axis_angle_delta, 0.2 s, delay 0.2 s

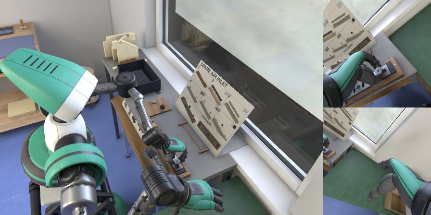R 329 -497 333, 0 0 -100, 100 0 0, 96, tips 15 -12 123, 21 106 124, 4 106 125, -13 107 122, -28 104 102. L 451 -164 55, 1 0 -100, -100 -3 -1, 20, tips 16 -30 124, 24 -64 125, 7 -66 125, -10 -40 61, -21 -40 55. Base. Camera 123 -771 981, 29 69 -67, 92 -39 0

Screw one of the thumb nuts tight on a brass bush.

right position: 0.0 0.0 0.0
left position: -0.1 0.0 0.0; rotation: 0.01 -0.01 -1.00 52.0; gripper: 0.4; thumb: 0.0 -1.2 -0.3; index: -0.1 0.7 -0.2; middle: -0.1 0.7 -0.2; ring: 0.0 0.0 -0.3; little: 0.0 -0.1 -0.3
